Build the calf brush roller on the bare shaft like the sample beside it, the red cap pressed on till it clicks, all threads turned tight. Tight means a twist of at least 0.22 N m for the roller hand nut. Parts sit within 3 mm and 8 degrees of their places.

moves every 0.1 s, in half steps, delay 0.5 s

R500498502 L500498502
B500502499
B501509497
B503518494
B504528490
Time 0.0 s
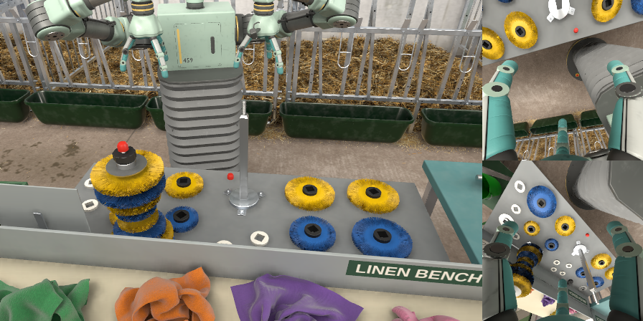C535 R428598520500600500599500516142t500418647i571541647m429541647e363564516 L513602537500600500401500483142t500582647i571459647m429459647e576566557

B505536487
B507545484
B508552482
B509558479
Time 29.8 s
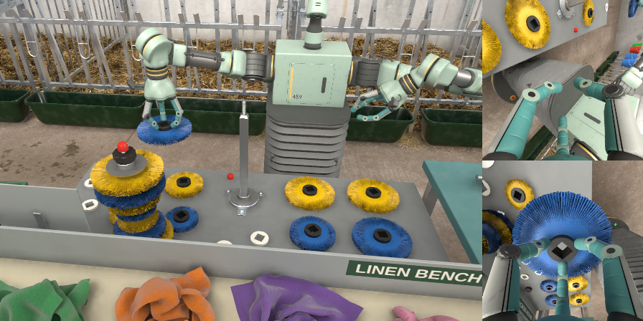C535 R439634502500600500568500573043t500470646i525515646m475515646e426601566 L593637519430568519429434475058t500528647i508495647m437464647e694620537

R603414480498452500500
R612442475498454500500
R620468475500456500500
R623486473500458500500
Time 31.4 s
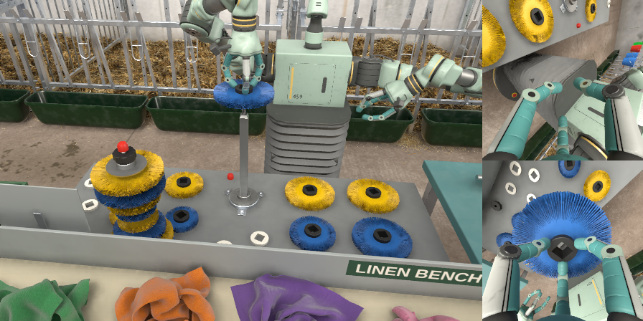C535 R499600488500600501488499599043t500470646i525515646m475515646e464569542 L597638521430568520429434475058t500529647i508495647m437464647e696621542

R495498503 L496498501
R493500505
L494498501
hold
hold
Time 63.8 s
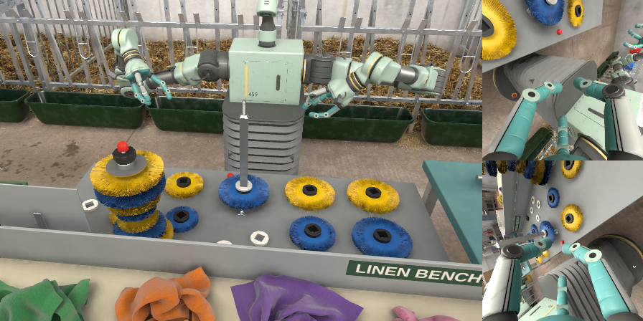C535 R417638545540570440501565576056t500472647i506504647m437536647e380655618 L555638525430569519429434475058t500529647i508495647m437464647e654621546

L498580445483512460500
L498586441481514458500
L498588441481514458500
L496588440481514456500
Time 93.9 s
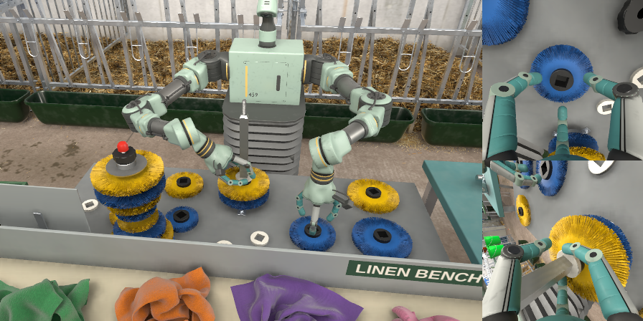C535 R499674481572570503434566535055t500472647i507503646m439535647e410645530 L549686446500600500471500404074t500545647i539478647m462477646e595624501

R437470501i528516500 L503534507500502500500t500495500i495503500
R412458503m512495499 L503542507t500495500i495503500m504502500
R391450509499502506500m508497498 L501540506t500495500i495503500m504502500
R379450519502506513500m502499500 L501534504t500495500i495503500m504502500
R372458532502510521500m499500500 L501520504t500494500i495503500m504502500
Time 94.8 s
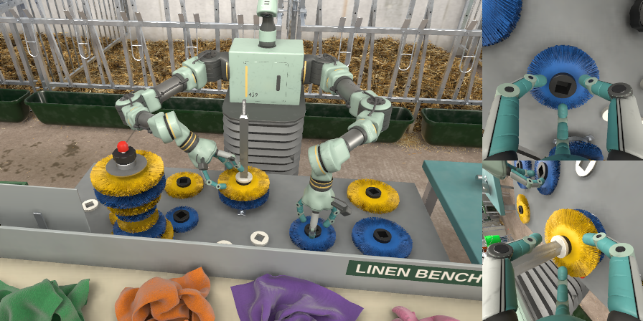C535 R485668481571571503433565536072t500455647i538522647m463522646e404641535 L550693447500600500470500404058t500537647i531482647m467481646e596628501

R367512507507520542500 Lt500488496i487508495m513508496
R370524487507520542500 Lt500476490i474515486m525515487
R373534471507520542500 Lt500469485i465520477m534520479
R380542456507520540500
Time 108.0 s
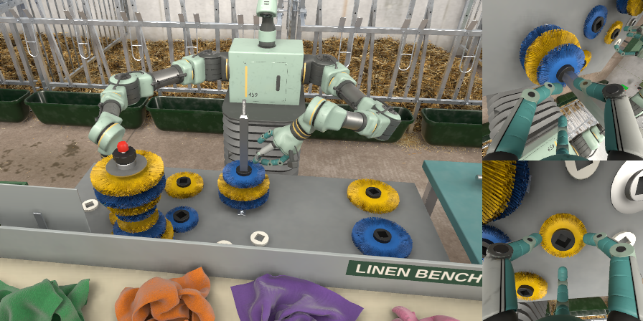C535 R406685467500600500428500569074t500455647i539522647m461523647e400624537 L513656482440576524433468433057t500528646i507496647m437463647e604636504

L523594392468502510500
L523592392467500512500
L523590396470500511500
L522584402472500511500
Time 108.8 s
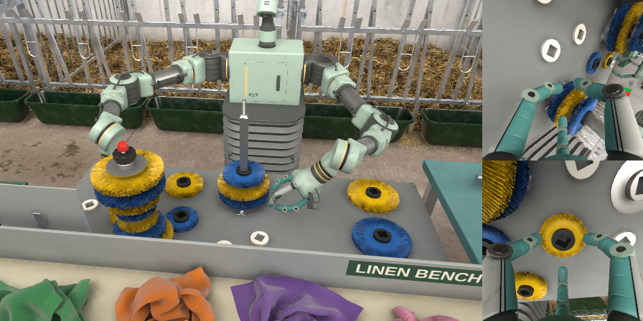C535 R406685467500600500428500569074t500455647i539522647m461523647e400624537 L523678450432573504437444446057t500528646i507496647m437463647e604644505

L503502496
hold
hold
hold
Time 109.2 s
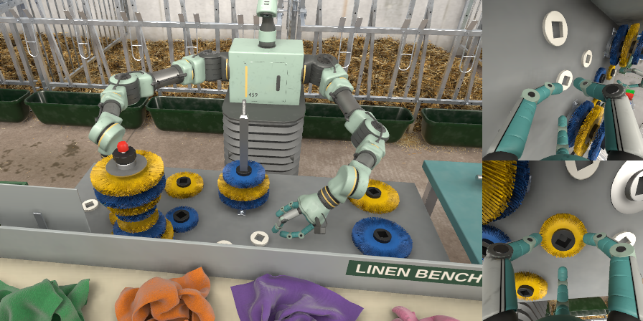C535 R406685467500600500428500569074t500455647i539522647m461523647e400624538 L526689437429570496439435454057t500528646i507496647m437463647e598650504

hold
L487502502
L471508501502498500500
L447518499504498501500
L433524498506498501500
L433528498506500501500
L441530500
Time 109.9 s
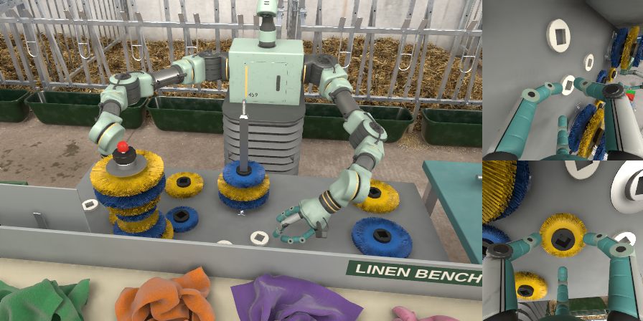C535 R406685467500600500428500569074t500455647i539522647m461523647e400624538 L526690436428569494440434455057t500528646i507496647m437463647e597650504

L457528500
L471526501
L485516503
L493508503
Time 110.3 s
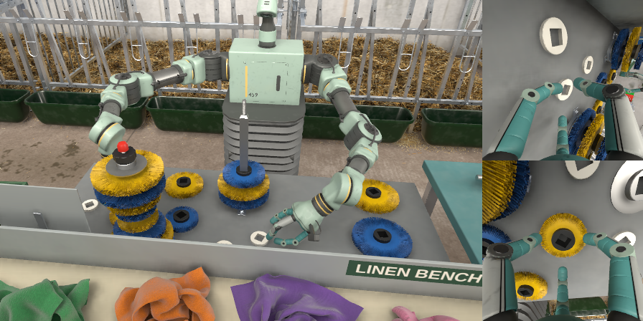C535 R406685467500600500428500569074t500455647i539522647m461523647e400624538 L520693435428569495440435453057t500528646i507496647m437463647e591651503

hold
Li501499501
hold
L501498504502500500500i502498501
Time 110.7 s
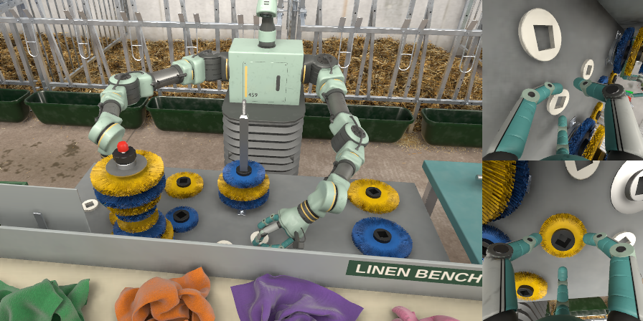C535 R406685467500600500428500569074t500455647i539522647m461523647e400624538 L511697435428569497440436452057t500528646i507496647m437463647e582652502

Li503497502m499500499
Li503496502
L501500504500500500500m500500499
Li503495502
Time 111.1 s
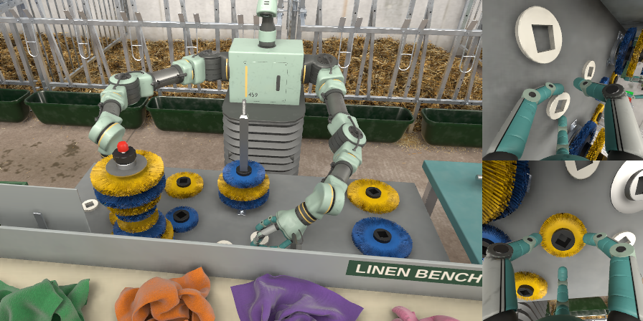C535 R406685467500600500428500569074t500455647i539522647m461523647e400624538 L510699434428569496440436452056t500528646i506497646m437464647e580652502

L503500505m504502501
Lm504502501
Lm504502501
Lm504502501
Lm504503501
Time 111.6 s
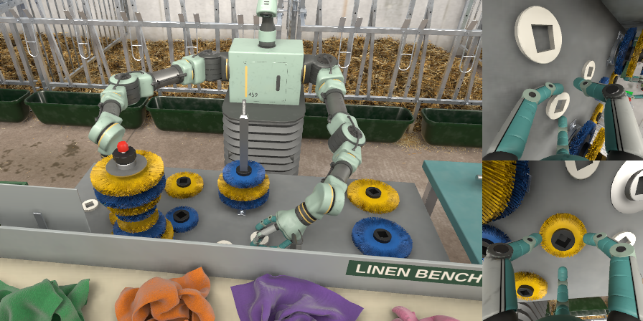C535 R406685467500600500428500569074t500455647i539522647m461523647e400624537 L510698434428569497440436452056t500528646i506497646m437464646e580652502

Lm504503501
Lm504503501
Lm505502501
Lm505502501
hold
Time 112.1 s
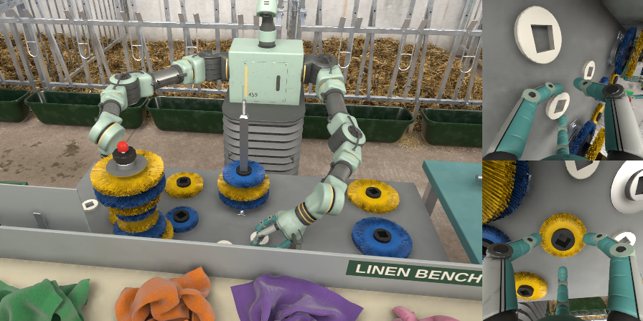C535 R406685467500600500428500569074t500455647i539522647m461523647e400624537 L510698434428569497440436452053t500528646i506497646m441466647e580652502

Lm505502501
hold
hold
L503500505494500499500
L503500505490500498500
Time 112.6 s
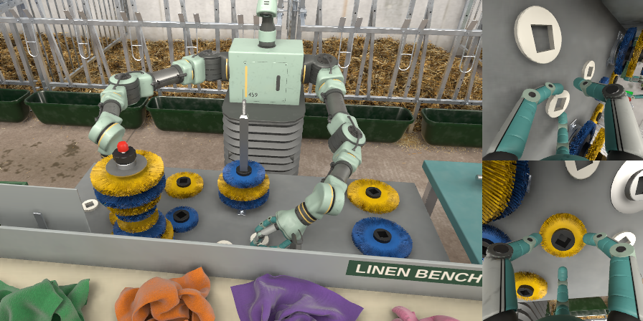C535 R406685467500600500428500569074t500455647i539522647m461523647e400624537 L510698434428569497440436452050t500528646i506497646m446469648e580652502

L503500505488500498500
L503498505m503500500
L501486504496500499500i501497501
L501470504500500500500i500497501
L503438507502498500500
L506408511i498500499m502501500
L508384522500494502500
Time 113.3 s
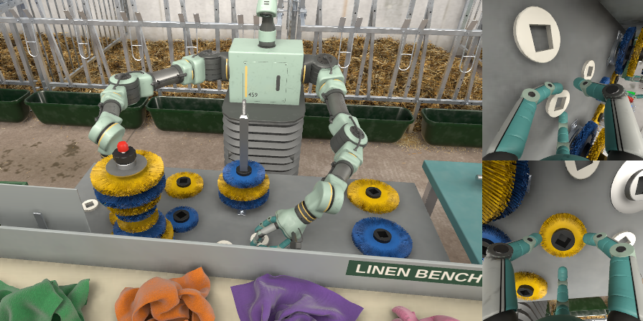C535 R406685467500600500428500569074t500455647i539522647m461523647e400624537 L510698435428570495440435454050t500528646i508496647m446471649e582653502

L511372530500492502500m502500500e551460499
L513364541500488502500
L514362545500488500500i498499500
L516360548500486500500
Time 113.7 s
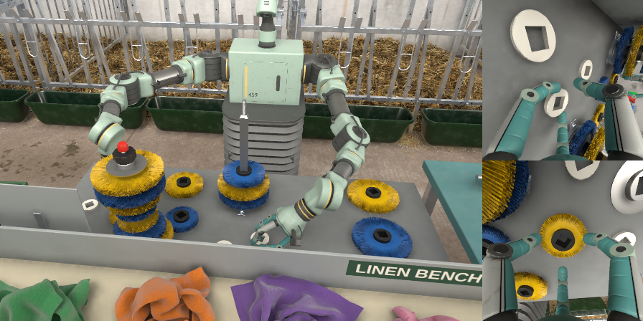C535 R406685467500600500428500569074t500455647i539522647m461523647e400624537 L510695435429570494440434455052t500528646i509493648m447469649e584652502

L514362547500486500500
L514362547500486500500
L514362547500488500500
L514360547500488500500
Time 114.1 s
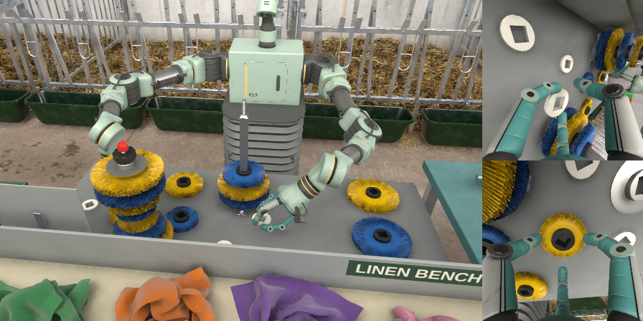C535 R406685467500600500428500569074t500455647i539522647m461523647e400624538 L511677438428569491442434452051t500528646i509494647m447469648e593646502

L514360547502488500500
L514360547500486500500
L514362547500486500500
L514362549500486500500
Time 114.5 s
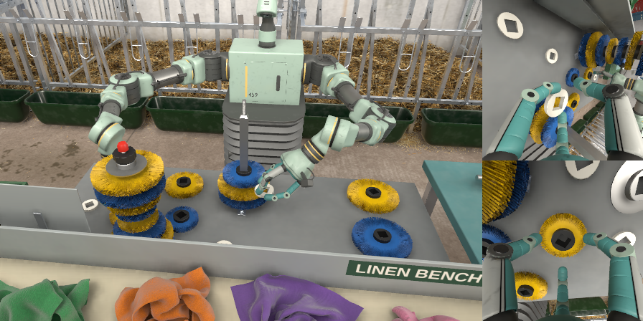C535 R406685467500600500428500569074t500455647i539522647m461523647e400624538 L514656445430569485446434448052t500528646i509494648m447468648e601636503

L511364551502488500500e498422510
L507370560502486500500
L503384572500486500500
L494408590500486500500
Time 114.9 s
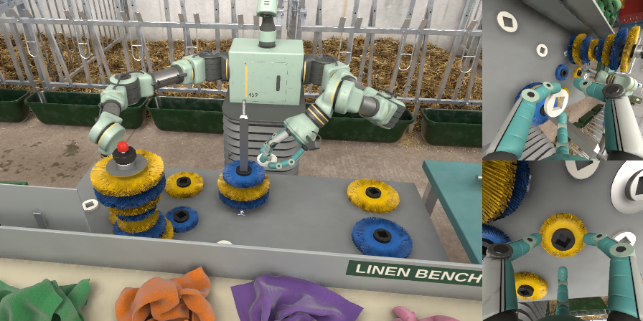C535 R406685467500600500428500569074t500455647i539522647m461523647e400624537 L515634452431570481449434444052t500528646i509494648m447468648e605624504

L487436605500486500500
L480464612500488500500
L478486612500488500500
L481496594500490502500
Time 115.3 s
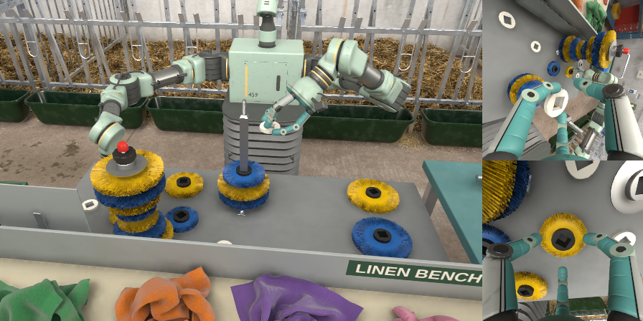C535 R406685467500600500428500569074t500455647i539522647m461523647e400624537 L517613459432570476454434440052t500528646i509494648m447468648e606611505

L485502574
L492502545
hold
L500498510500500500500
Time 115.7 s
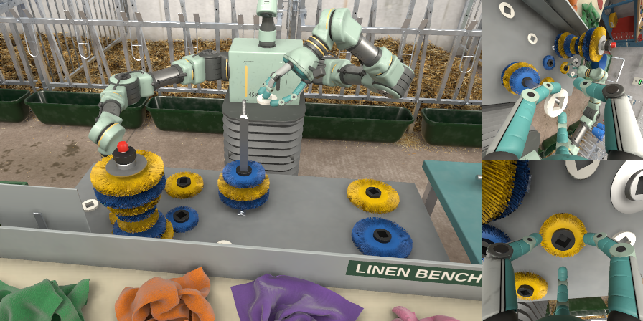C535 R406685467500600500428500569074t500455647i539522647m461523647e400624537 L516601474435570471458434437052t500528646i509494648m447468648e607603508

hold
hold
hold
hold
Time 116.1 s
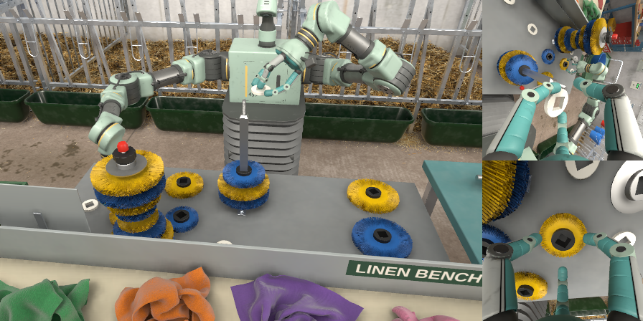C535 R406685467500600500428500569074t500455647i539522647m461523647e400624537 L513601486436569467462434435052t500528646i509494648m447468648e608601508

L489500496
L474502487498500502500
L451504477496502501500
L441510469493502503500
L444526474
L459548480495502503500
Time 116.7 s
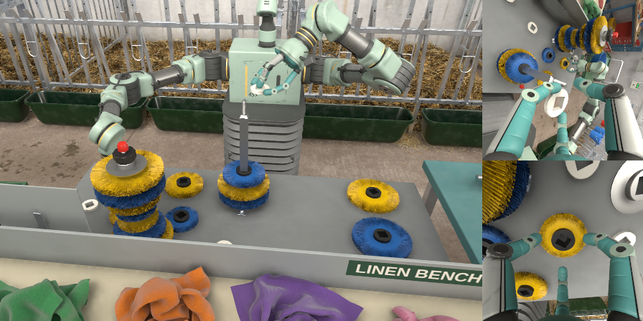C535 R406685467500600500428500569074t500455647i539522647m461523647e400624537 L512601487436569467462434435052t500528646i509494648m447468648e607601509

L479568490498502502500
L494578497
L502572500
L502558502
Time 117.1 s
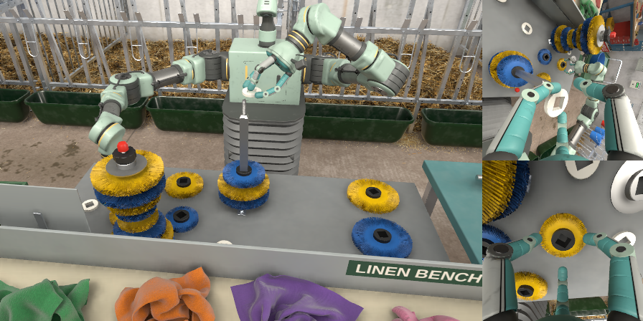C535 R406685467500600500428500569074t500455647i539522647m461523647e400624537 L505602483435568467462433437052t500528646i509494648m447468648e603601507

L501548504
L502546502
L502562502e505554495
L502580502
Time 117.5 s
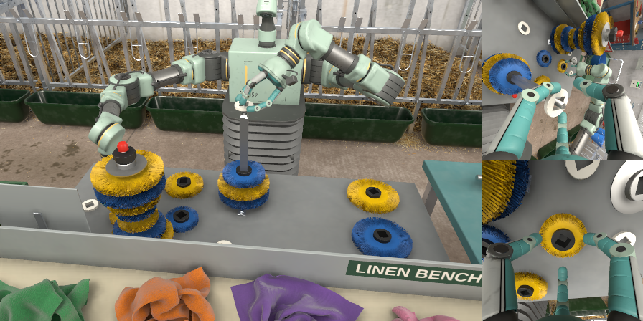C535 R406685467500600500428500569074t500455647i539522647m461523647e400624537 L501613481434567466462431438052t500528646i509494648m447468648e600607504

L502606502
L504622503
L504634503
L504636503
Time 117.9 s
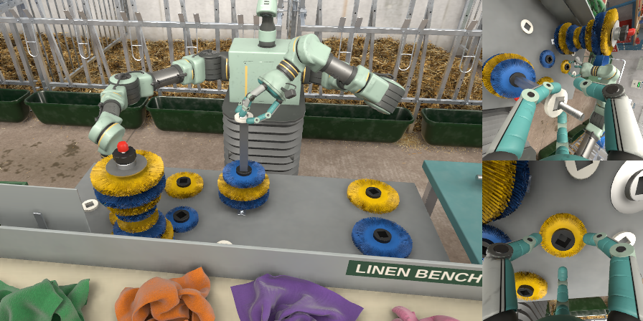C535 R406685467500600500428500569074t500455647i539522647m461523647e400624537 L501621481434567466462431438052t500528646i509494648m447468648e601614503

L501630504
L501618504
L502592502
L502566502
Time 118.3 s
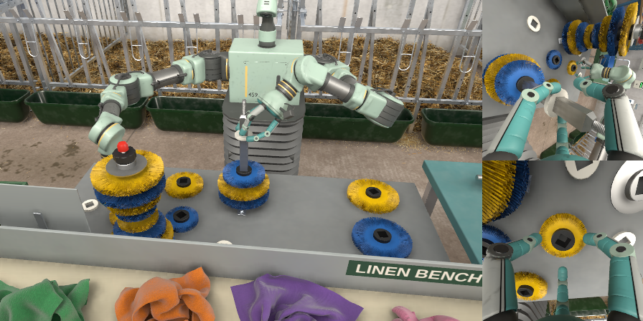C535 R406685467500600500428500569074t500455647i539522647m461523647e400624537 L501638481434567466462431438052t500528646i509494648m447468648e603625503

L502536502
hold
hold
hold
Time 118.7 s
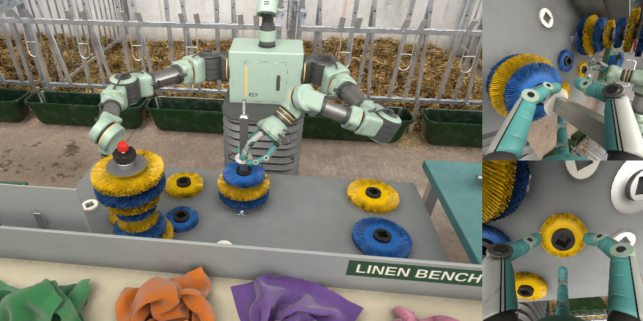C535 R406685467500600500428500569074t500455647i539522647m461523647e400624537 L501658481434567466462431438052t500528646i509494648m447468648e606639505

hold
Li498504498m497498499
Li498505498m496498499
Lm496498499
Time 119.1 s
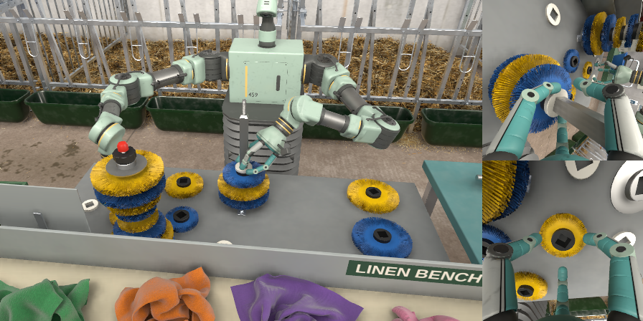C535 R406685467500600500428500569074t500455647i539522647m461523647e400624537 L501665481434567466462431438052t500528646i509494648m447468648e607646506

Li498502499
Li499499500m497499500
Li500498500m497499499
Lm497499499
Lm497499499
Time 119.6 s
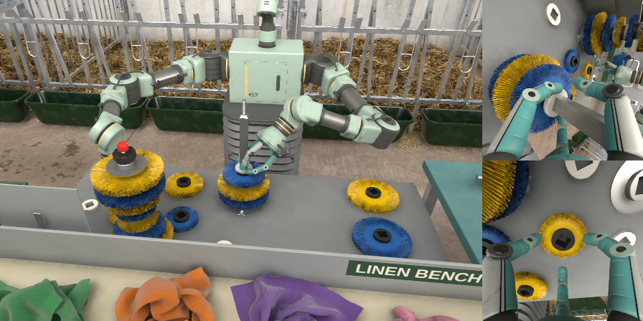C535 R406685467500600500428500569074t500455647i539522647m461523647e400624537 L501665481434567466462431438052t500528646i508497647m445467648e607646506

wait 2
R501508504t500505500i495498500m504497500 L517492509m497499500
R501520504 L533486518
R501536506t500505500i495497500m504497500 L560470529
R501542506t500506500i495497500m504498500 L579458534
R501542506t500506500i495497500m504498500 L592458508500494500500
R501534504t500506500i495497500m504498500 L595468470500490500500
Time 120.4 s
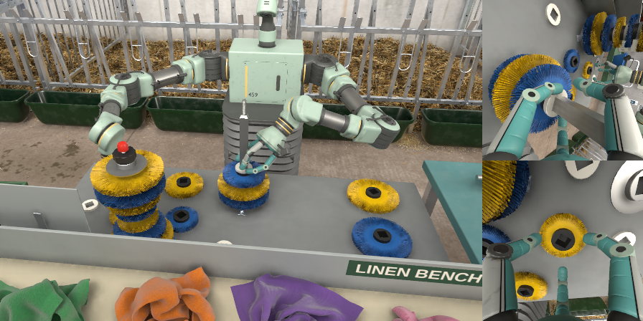C535 R406685467500600500428500569074t500455647i539522647m461523647e400624537 L501665481434567466462431438055t500528646i507496646m439465646e607646506

R502522502t500506500i495497500m504498500 L582488425502484500500
Rt500506500i495497500m504498500 L568506394502482500500
Rt500506500i495497500m504498500 L557520376502480500500
Rt500501500i495497500m504498500 L552528369502480498500
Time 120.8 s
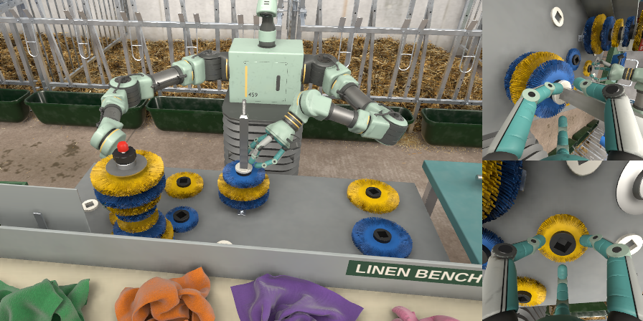C535 R406691467500600500428500569061t500462647i533519647m466519647e400626538 L510661485434567466462431438057t500528646i507496646m437464646e613644509

Ri499499499m504498500 L546534368502478498500
Ri500499499m501499500 L539542371502478498500
Rt500514495i485491494m513493495 L533554374500476500500
Rt500525490i472483486m525485487 L526564377500476500500
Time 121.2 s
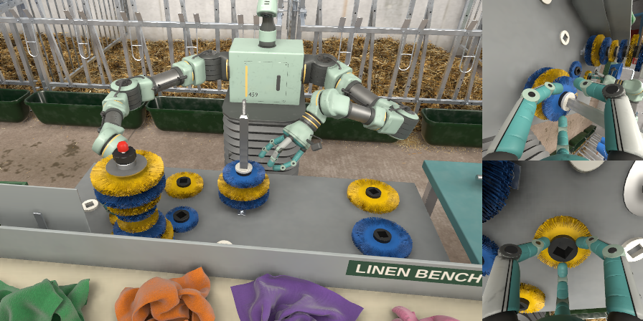C535 R406694467500600500428500569049t500469647i528517647m471517647e400629538 L522659474437567462467432435057t500528646i507496646m437464646e623642514

Rt500532485i463478477m534480479 L517574381500476500500
R501496504t500530485 L510582388500478498500
R499482504i465478477 L500588398500478498500
R501462504 L496588410500480498500
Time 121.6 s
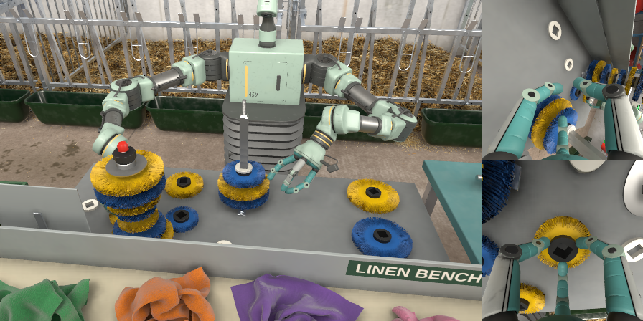C535 R406694467500600500428500569047t500469647i527516647m473516647e400629538 L529665453442568456474433430057t500528646i507496646m437464646e622644514

R504430503500502500500 L492576430500482500500
R511400504500506500500 L493558450500486500500
R521376506500512500500 L495534473
R529362509500518500500i466476478
